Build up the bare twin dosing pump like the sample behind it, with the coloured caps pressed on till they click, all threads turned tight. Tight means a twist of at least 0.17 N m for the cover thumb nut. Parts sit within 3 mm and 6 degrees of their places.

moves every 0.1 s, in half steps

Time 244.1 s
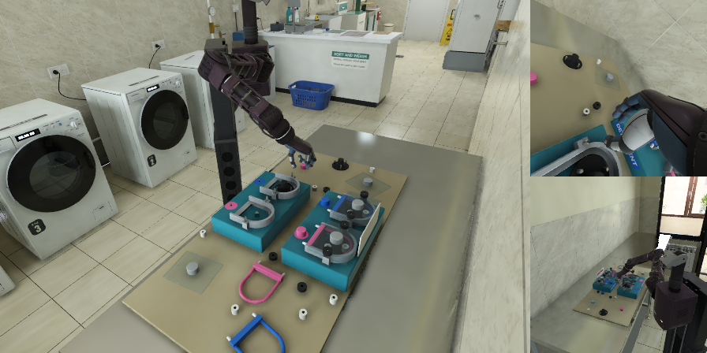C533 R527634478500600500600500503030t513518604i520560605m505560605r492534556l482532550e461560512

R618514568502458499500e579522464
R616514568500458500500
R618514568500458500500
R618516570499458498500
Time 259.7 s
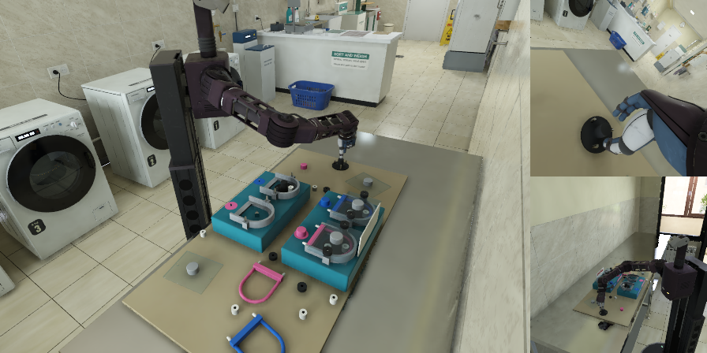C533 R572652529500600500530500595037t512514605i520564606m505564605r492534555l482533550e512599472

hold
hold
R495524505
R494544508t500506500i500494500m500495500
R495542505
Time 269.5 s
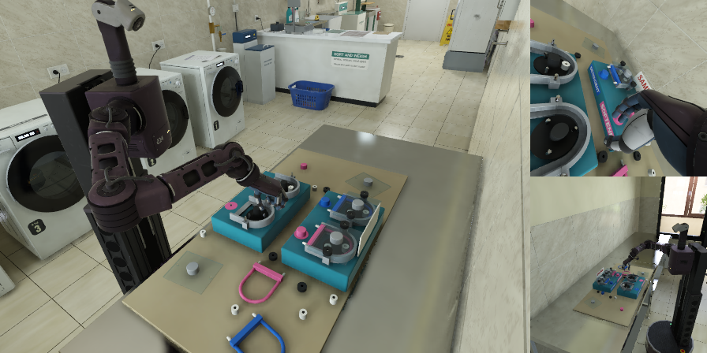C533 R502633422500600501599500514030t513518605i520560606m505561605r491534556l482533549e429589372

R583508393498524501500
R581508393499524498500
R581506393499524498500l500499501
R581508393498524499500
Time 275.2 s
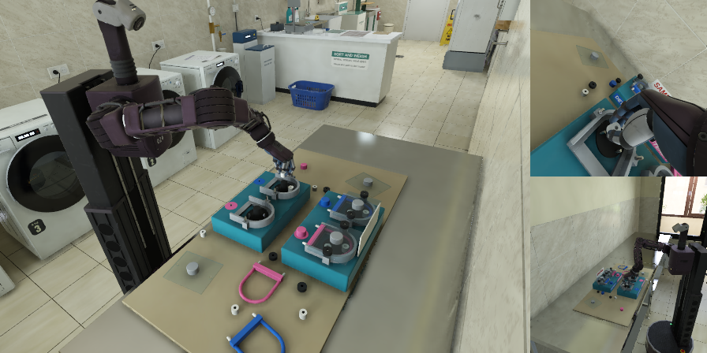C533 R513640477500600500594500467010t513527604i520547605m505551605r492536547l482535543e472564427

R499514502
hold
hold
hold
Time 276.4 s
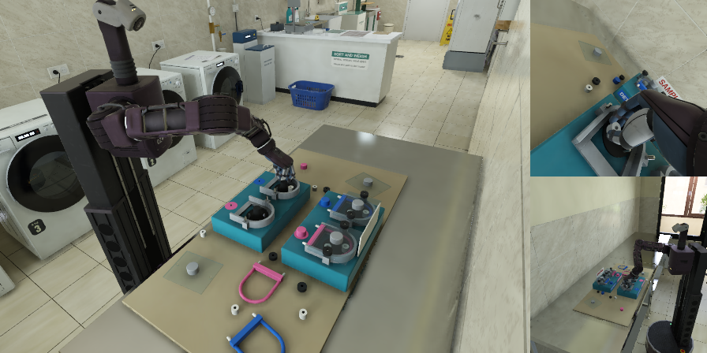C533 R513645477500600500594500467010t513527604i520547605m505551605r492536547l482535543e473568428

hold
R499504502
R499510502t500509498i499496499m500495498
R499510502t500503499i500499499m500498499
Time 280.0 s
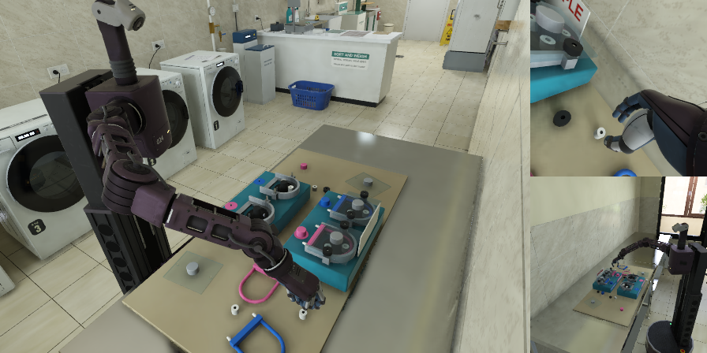C533 R520653362499600500595501470031t512518605i520561605m506561605r492533555l483533550e437581376

R497512503499500498500
R499504502
hold
R499500502
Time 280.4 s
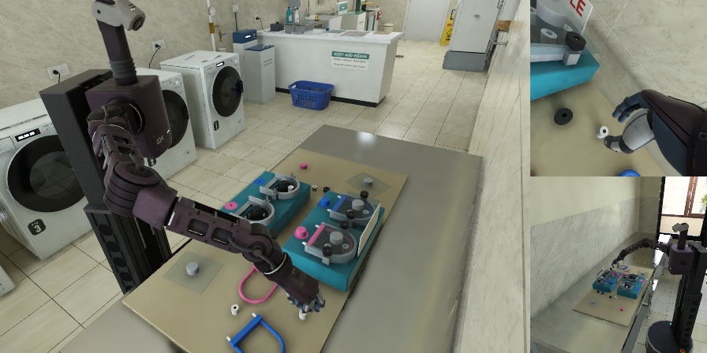C533 R520655362500600500595500470031t512518605i520561605m506561605r492533555l483533550e437582376

hold
hold
hold
R497526503e512506507
R499550504t500505500i500495500m500495500e518520514
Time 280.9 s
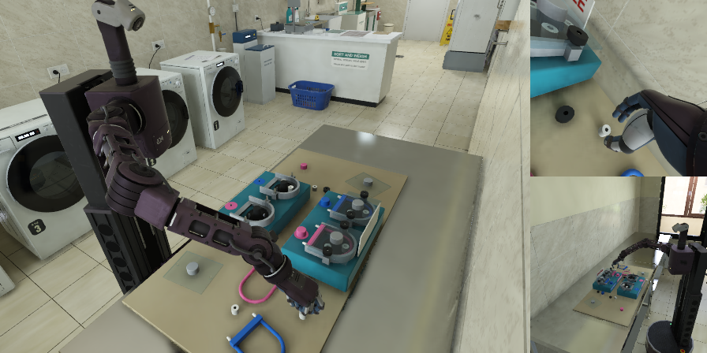C533 R520659362500600500595500470031t512518605i520561605m506561605r492533555l483533550e438583376

R501546504498498501500e516526512
R499526502t500505500i500495500m500495500
Rt500505500i500495500m500495500
R497500503t500504500i500495500m500495500
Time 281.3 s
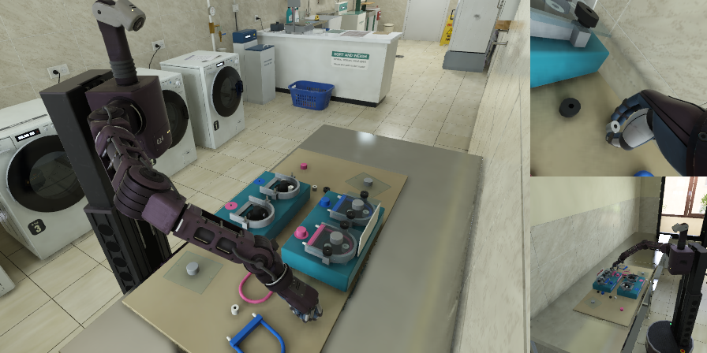C533 R520664363500600500596500471017t513524605i520554605m506554605r492533555l483533550e440586378

Rt500504500i500495500m500495500
Rt500505500i500495500m500495500
Rt500500499m500495500
Rt500503499i499498499m500499499
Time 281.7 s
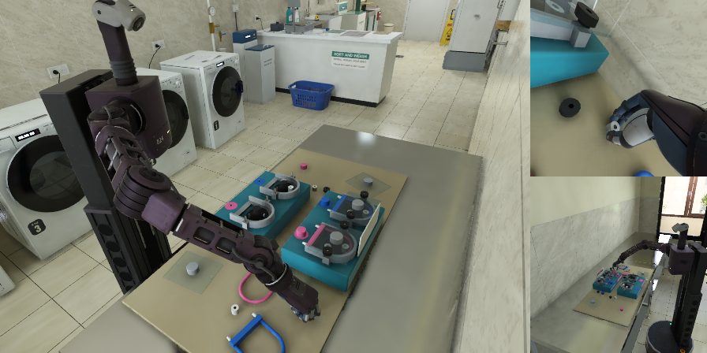C533 R520664363500600500596500471012t512526605i521551606m506550606r492533555l483533550e440586378

Rt501508498i499497499m499498499r500501499l500500499
Rt501513496i499496498m499497497r500500498l500500498
Rt501514496i499494498m499495498r500500497
Rm500494498l500500498
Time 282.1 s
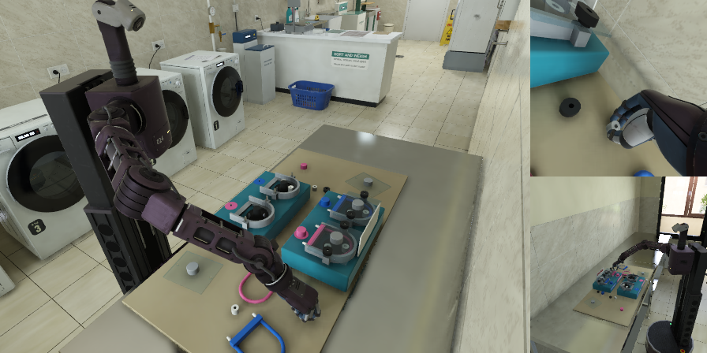C533 R520664363500600500596500471010t513528604i520551605m505550605r492534553l482533548e440586378

Rt501511497i499493498m500494498r500500498l500500498
R495472514500494500500r500500498
R490424532500480500500r500500498l500500498
R477402562500460500500
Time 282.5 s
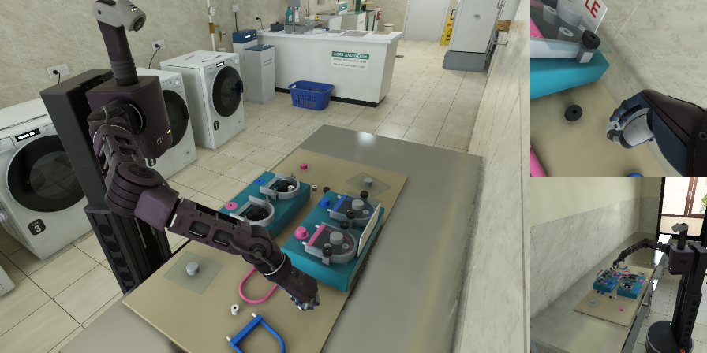C533 R519655366500600499598500479010t513528604i521550605m505550605r492533551l482533546e437583376

R464418597500438500500r500500498l500501498
R457444624500426500500
R454460635502422499500e467486486
R453468639502420499500r499501498l500501499e481488493
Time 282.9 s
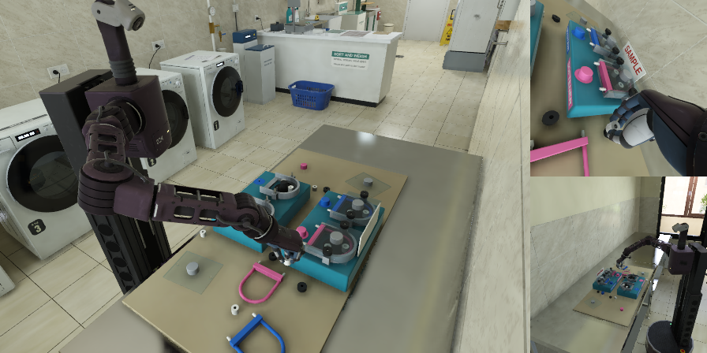C533 R511644390501600499596500529010t513528604i521550605m505550605r492533549l482534544e428578371

R452470637502420499500
R454472637501420502500
R453472639501420502500
R454476630501424502500r500501499l500500499
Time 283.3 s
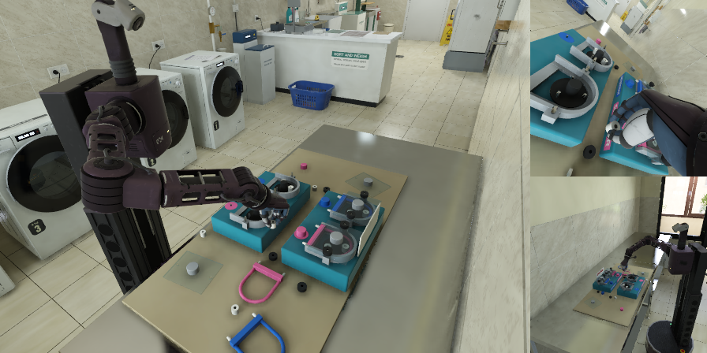C533 R502639417501600499567500574010t513528604i521550605m505550605r491534548l482535543e429577372

R460482614502434501500e536498517
R470494589502448501500e534498518
R480512557502462499500
R487524530500476500500
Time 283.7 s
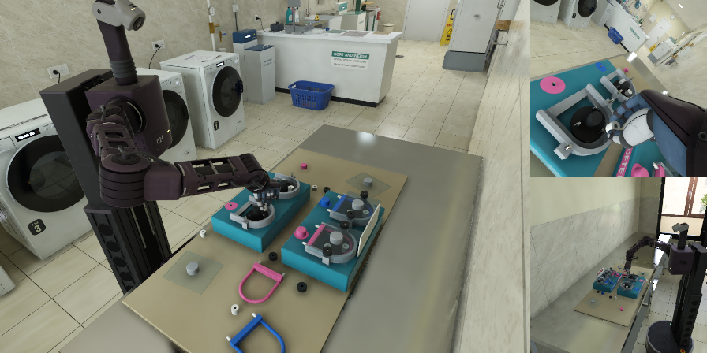C533 R497639432501600500539500592010t513528604i521550605m505550605r491535547l481535543e436577375

R495520512
R497514505
hold
R499502502
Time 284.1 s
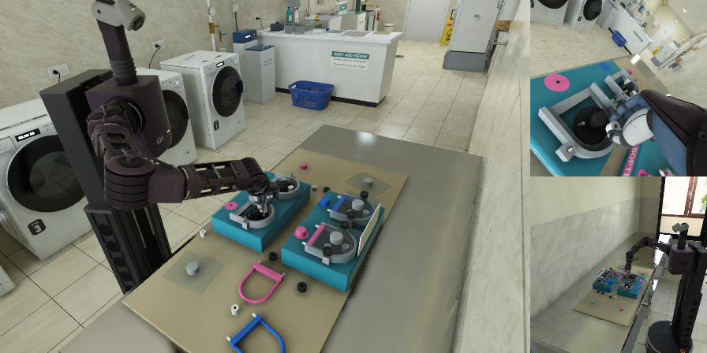C533 R497642433501600500537500593010t513528604i521550605m505550605r491535547l481535543e437578376

hold
hold
R499506502500496500500
R498510501500492500500
R498512501
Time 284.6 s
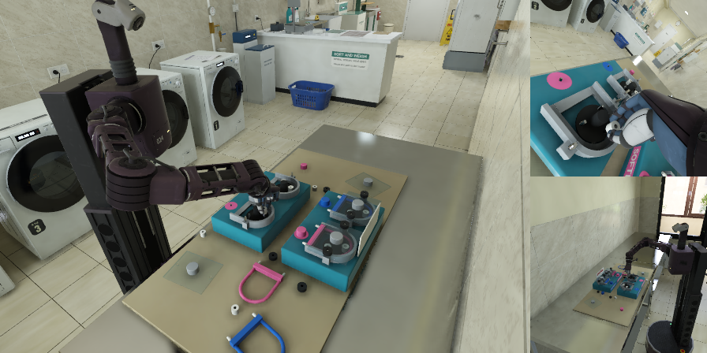C533 R497643433501600500534500594010t513528604i521550605m505550605r491535547l481535543e438579376

R501510502
R499510502
R499508502
R499506502
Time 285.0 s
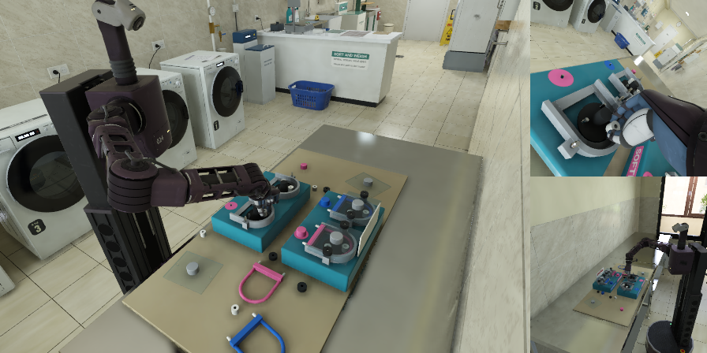C533 R497645433501600500533500594010t513528604i521550605m505550605r491535547l481535543e438581376

hold
hold
hold
R499504502
R499508502t500508497i498495498m500496498r500501500
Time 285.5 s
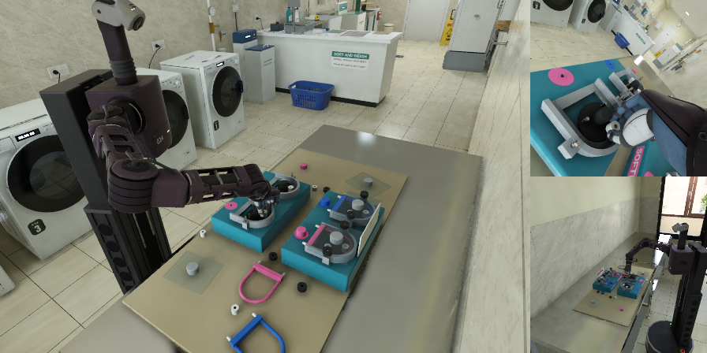C533 R497646433501600500533500594010t513528604i521550605m505550605r491535547l481535543e438581376

R499510502t500503499i499498499m500499499
R499508502t500499500i500501500m500501500r500499500
Rt500497500i501503500m500503500r500499500
Rt500495500i501505500m500505500
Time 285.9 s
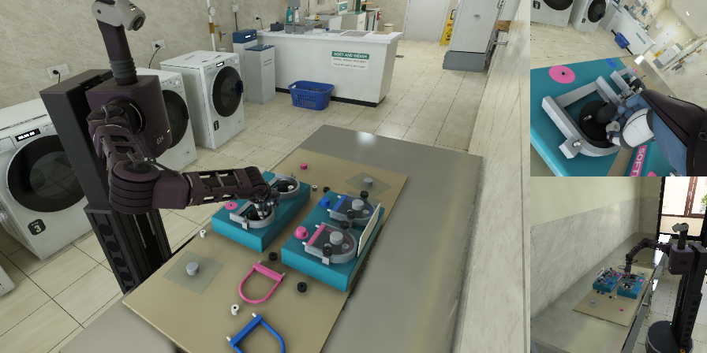C533 R497647433501600500533500594015t512525604i521552605m505552605r492535547l481535543e438582377

Rt500496500i500504500
Rt500498500i500504500m500504500r500500502l500499502
Ri499502500m500502500r500499505
Rr500499504l501498505
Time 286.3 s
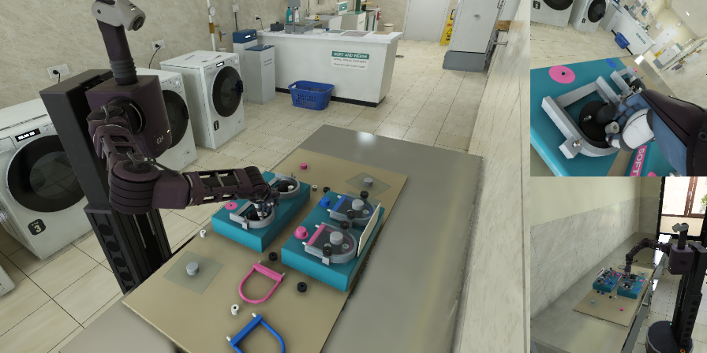C533 R497647433501600500533500594022t512522604i520556605m505556605r492534550l481534544e438582377

Rl500500503
Rr500500502l500500502
R501484504l500500501
R502458506r500500502l500500501
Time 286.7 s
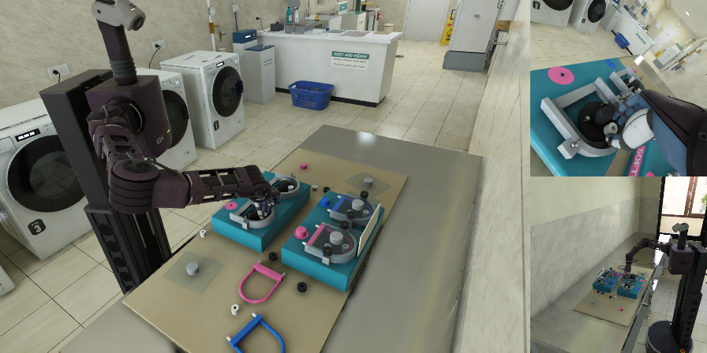C533 R497645433501600500533500594022t512522604i520557605m505556605r492534552l482533547e438581377

R517446526500504500500t500496500i500504500m500504500r500500502l500500501
R543456561500508500500l500500501e549470534
R568476591500510500500r500500502l501500501e578480560
R578496603500510500500l501499502e587488576
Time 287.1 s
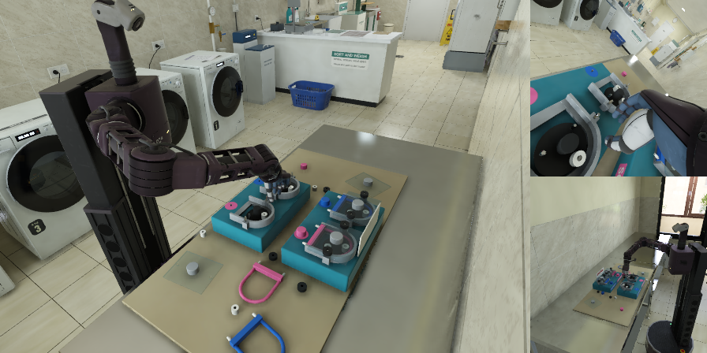C533 R505638443501600500537500593029t512518604i520560605m505560605r492534554l482533548e447576383

R581506607500510500500
R581510607500510500500
R579512607500512500500
R579512607499512498500
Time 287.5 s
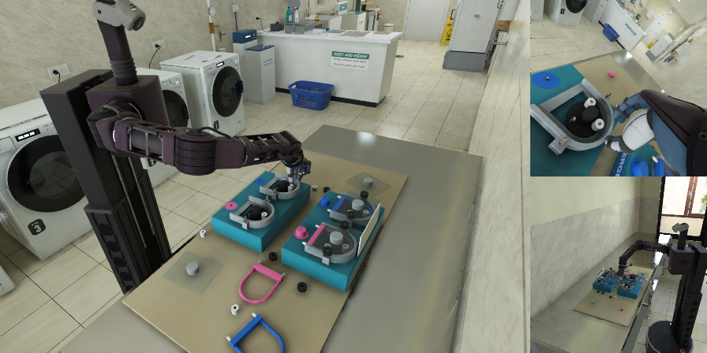C533 R523640466499600500545501589030t512518604i520560605m505560605r492534555l482533550e464578402

R579512607499512498500e558520621
R578512605499512498500e548522632
R569524593501510498500
R550542569501508498500
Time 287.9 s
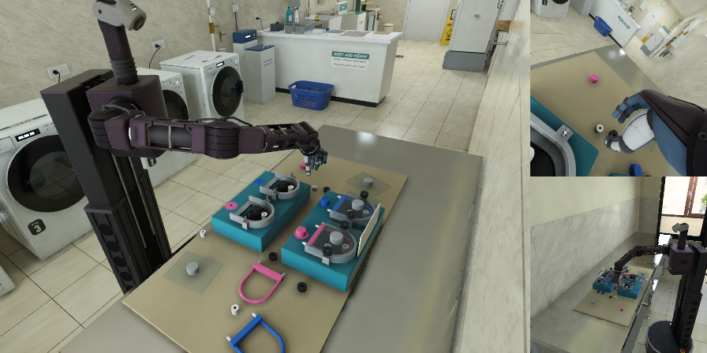C533 R537643484499600500551500586030t512518604i520560605m505560605r492534555l482533550e474583427

R530556542499508498500
R513554517
R503544503
R498528499
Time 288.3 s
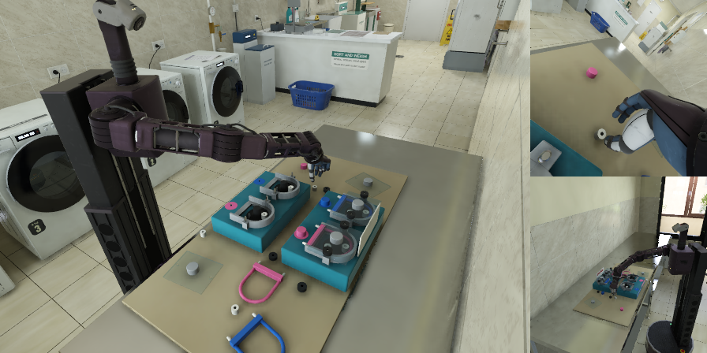C533 R541654489500600500554500584030t512518604i520560605m505560605r492534555l482533550e474592439

R498514501
R498506501
hold
R498500501
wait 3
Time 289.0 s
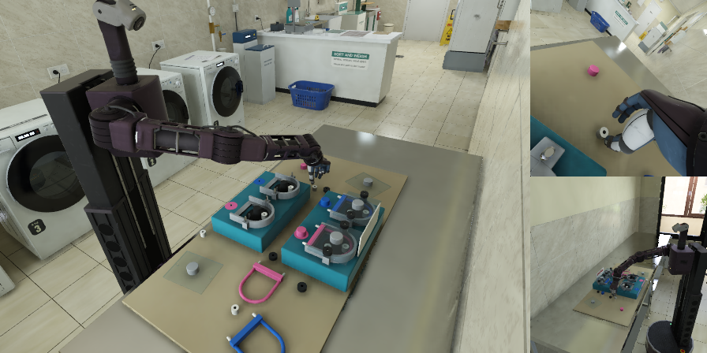C533 R541655489500600500554500584030t512518604i520560605m505560605r492534555l482533550e474594439

R498526501
R498552499t500505500i500495500m500495500
R496550501
R498528501t500505500i500495500m500495500
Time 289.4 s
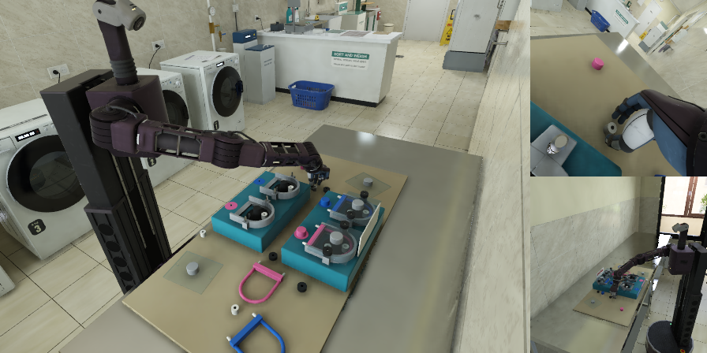C533 R541662489500600500554500584025t512520604i520558605m505558605r492534555l482533550e473599442

Rt500504500i500495500m500495500
R496502501t500504500i500495500m500495500
Ri500495500m500495500
Rt500504500i500495500m500495500
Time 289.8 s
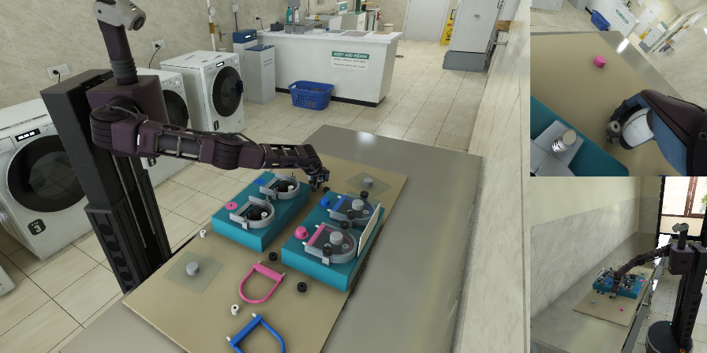C533 R541664489500600500554500584014t512525604i520551606m505552605r492534555l482533550e473600443

Rt500499500i500494500m501500500
Rt500502499i500498499m500499499
Rt501508498i499498499m500497498r500500499l500500499
Rt502512497i499498498m500495498r500500497l500500498
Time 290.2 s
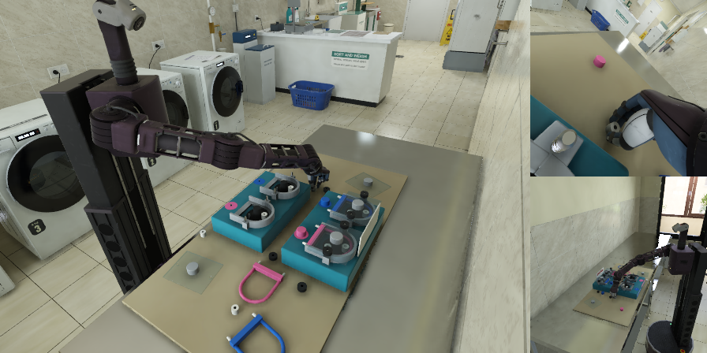C533 R541664489500600500554500584012t512525604i520549605m505551605r492534555l482533550e473600443

Rt501509498m500496499l501500498
Ri499496499l501500498
Rr500500498l501500498
R499482502m500495498r500500498l500500498
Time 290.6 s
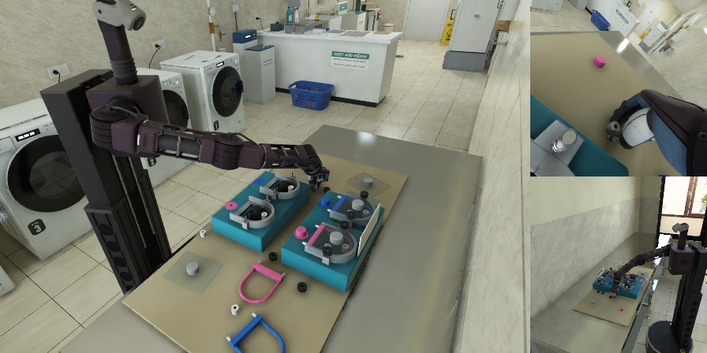C533 R541664489500600500554500584011t513526604i520550606m505551606r492533552l483533547e473600443

R499454502t501508498r500500498l500500498
R493420498502490499500r500500498l500500498
R485388490502472499500r500500498
R460386476500452500500t501509497r500501498l500501498e502438437
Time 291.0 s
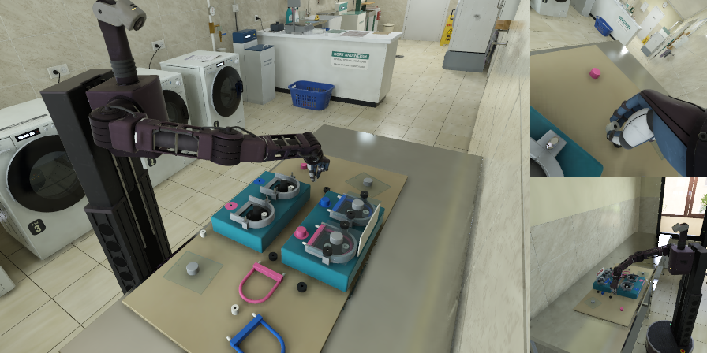C533 R540650488500600500547500588011t513526604i520550606m506550605r492533550l482533545e474592436

R430406457500436500500t501510497i499495498m499495497e492446415
R403440439500428500500t501511497i499494498m499494497
R388470429501426502500r500501499l500501499
R390490430501430502500
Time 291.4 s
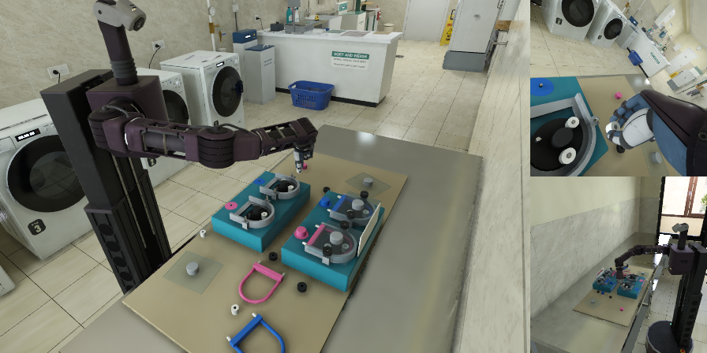C533 R523636477501600500502500600010t513527604i520549605m505550605r492534548l482534543e471584417

R401502440501436502500
R424514456501448502500
R451524474499464502500r499501499l500501500e488512480
R476528488499478502500e495510495
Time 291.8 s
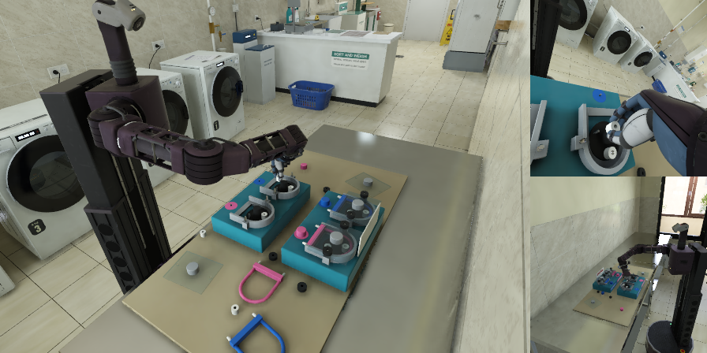C533 R508638467501600501467500594010t513527604i520549605m505550605r492535547l482535543e466586406

R489524497e501506502
R496516501e498508501
R499506502
hold
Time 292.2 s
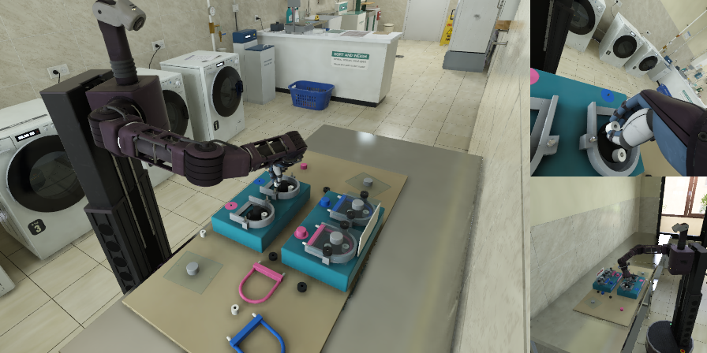C533 R507642467500600500463500593010t513527604i520549605m505550605r491536547l482535543e466588407

hold
hold
R499504502500496500500
R499508502500492500500
R499510502
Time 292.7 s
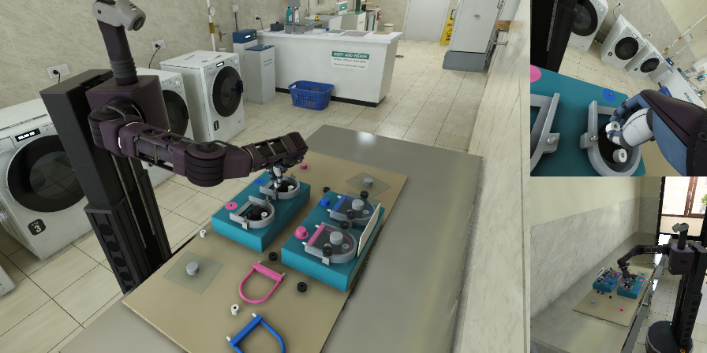C533 R507643467500600501460499591010t513527604i520549605m505550605r491536547l482535543e466589408

R499510502
R499510502
R499510502
R499506502t500511496m500495498
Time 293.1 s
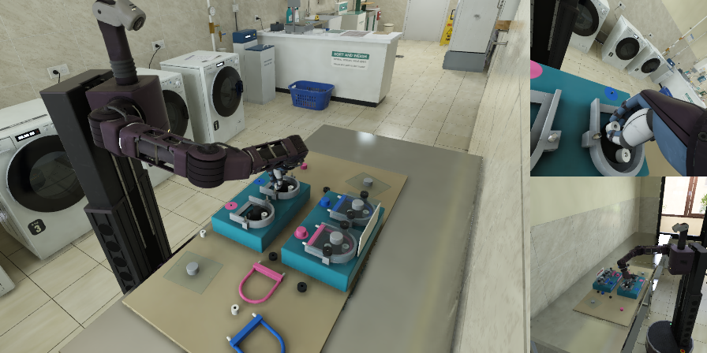C533 R507645467500600501459499591010t513527604i520549605m505550605r491536547l482535543e467590408

hold
hold
hold
R499506502
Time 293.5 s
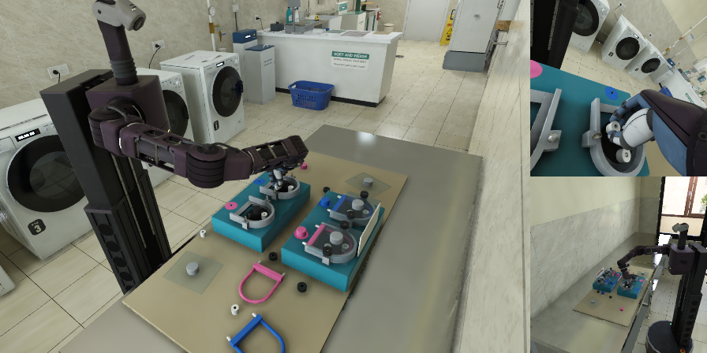C533 R507645467500600500459500591010t511527604i520549605m505550605r491536547l482535543e467590408

R499510502t501508498i499496498m500496498
R499512502t500503499i500499499m500499499
R499508502t500499500i500501500m500501500
Rt500497500i500503500m500503500
